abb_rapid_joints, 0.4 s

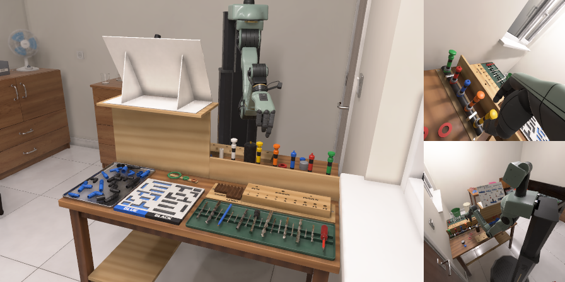R joints 8 26 114 3 -103 -3, 665 -50 201, 1 0 -100, 100 -5 1, 29, tips 20 23 149, 20 90 150, 8 52 88, -14 48 78. Torso joints 610. Base. Camera 1927 -451 642, -93 13 -35, 13 99 2
MoveAbsJ [7.7,26.5,114.1,2.9,-102.9,-3.3], vmax, fine, tool0;
g_MoveTo 28.7;
Set_thumb [19.7,23.2,148.8];
Set_index [19.5,90.0,149.8];
Set_middle [8.1,52.1,88.2];
Set_ring [-13.5,48.1,78.4];
Set_torso [610.4];
Set_base [0.0,0.0,0.0];

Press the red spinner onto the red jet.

MoveAbsJ [17.5,17.5,124.2,8.1,-105.0,-8.5], vmax, fine, tool0;
g_MoveTo 28.3;
Set_thumb [19.9,22.5,148.6];
Set_index [19.3,88.6,149.8];
Set_middle [8.1,52.3,88.8];
Set_ring [-13.5,48.1,78.9];
Set_base [0.1,0.0,0.0];
